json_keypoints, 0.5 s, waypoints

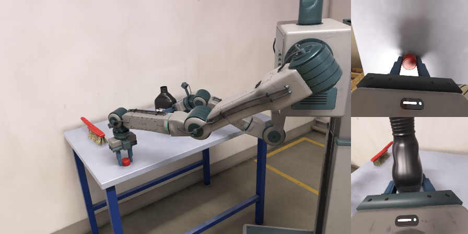R 632 -284 135, 87 -30 -39, -34 -94 -1, 57. L 761 28 17, 3 -3 -100, -69 -72 0, 39. Camera 251 1084 680, 23 -90 -38, -97 -22 -7
{"right": {"points": [528.1, -247.8, 181.9, 645.4, -248.0, 135.8, 619.5, -320.7, 134.9]}, "left": {"points": [757.3, 32.3, 136.8, 741.1, 7.1, 17.0, 781.6, 49.3, 16.9]}}

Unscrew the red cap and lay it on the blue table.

{"right": {"points": [619.2, -316.1, 183.1, 721.3, -371.5, 138.0, 672.9, -419.0, 137.7]}, "left": {"points": [756.9, 32.7, 136.5, 744.0, 10.7, 16.7, 777.9, 46.0, 16.5]}}
